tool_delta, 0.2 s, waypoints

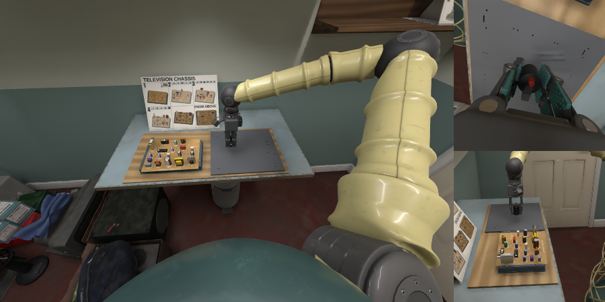R 17 540 595, 0 100 -1, -7 1 100, 32. Camera 629, 0 72 70, 100 0 0

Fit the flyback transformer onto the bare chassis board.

R554512492500501500491
